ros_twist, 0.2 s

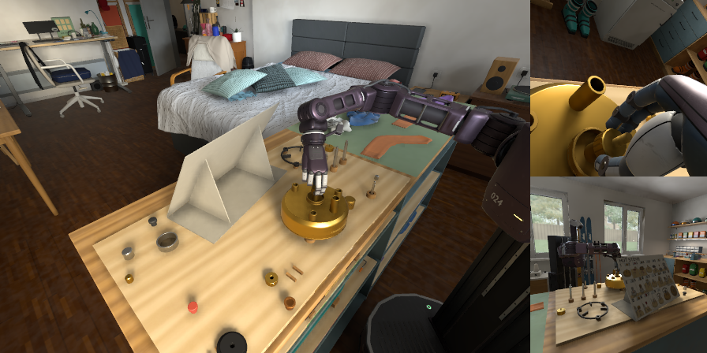R 528 -132 139, 1 1 -100, 0 100 1, 23, tips 13 22 104, 20 58 105, 6 58 105, -8 34 55, -18 33 50. Base. Camera 675 428 573, -1 -82 -58, -100 2 -1

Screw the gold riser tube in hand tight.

twist: {linear: {x: 0.000, y: 0.000, z: 0.000}, angular: {x: 0.00, y: 0.00, z: 0.00}}
gripper: {position: 0.006}
thumb: {thumb_x: 0.010, thumb_y: 0.072, thumb_z: -0.021}
index: {index_x: -0.004, index_y: -0.035, index_z: -0.008}
middle: {middle_x: -0.001, middle_y: -0.036, middle_z: -0.013}
ring: {ring_x: 0.000, ring_y: -0.001, ring_z: -0.008}
little: {little_x: -0.001, little_y: 0.000, little_z: -0.008}
cmd_vel: {linear: {x: 0.000, y: 0.000}, angular: {z: 0.00}}
